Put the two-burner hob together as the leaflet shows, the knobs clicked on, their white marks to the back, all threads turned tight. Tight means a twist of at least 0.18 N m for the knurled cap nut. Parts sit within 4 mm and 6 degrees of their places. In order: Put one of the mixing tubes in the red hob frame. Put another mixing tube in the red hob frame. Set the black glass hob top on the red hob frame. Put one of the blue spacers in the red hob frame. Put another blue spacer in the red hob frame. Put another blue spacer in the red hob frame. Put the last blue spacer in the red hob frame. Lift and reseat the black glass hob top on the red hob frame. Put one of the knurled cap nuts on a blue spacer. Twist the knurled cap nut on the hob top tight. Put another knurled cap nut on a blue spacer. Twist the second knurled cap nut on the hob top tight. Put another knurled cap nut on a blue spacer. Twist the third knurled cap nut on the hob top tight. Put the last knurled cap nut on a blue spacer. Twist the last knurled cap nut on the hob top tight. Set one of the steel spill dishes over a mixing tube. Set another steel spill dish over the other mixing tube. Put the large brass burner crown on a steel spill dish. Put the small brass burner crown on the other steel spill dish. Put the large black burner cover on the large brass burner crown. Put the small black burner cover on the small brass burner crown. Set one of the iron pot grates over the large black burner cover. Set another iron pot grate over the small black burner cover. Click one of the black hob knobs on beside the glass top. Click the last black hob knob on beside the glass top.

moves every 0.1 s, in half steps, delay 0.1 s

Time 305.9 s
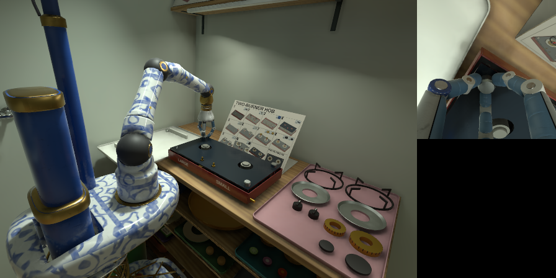C522 R502611528499600500560500420019t500483646i515509646m483508646e449520471

R502494497501600498500i485494493m517492491
R501494498501600498500
R500494497500594500500t500510496i489495495m513494494
R500494497500558500500t500503499i496498498m504497498
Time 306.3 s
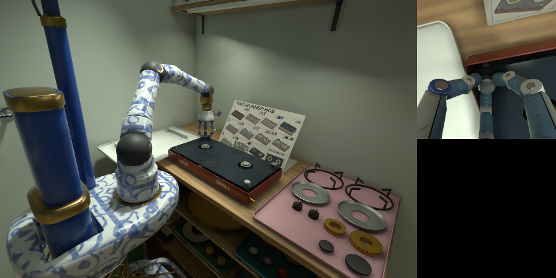C522 R502611528500600500483500401020t500483646i516509646m484509647e445523473

R497496498500512500500t500499500i500500499m499499500
R497496498500460500500t500499500i500501500m498500500
R498496499498418499500t500499499i500502499
R498498499498402499500t500499499i501501499m498501499
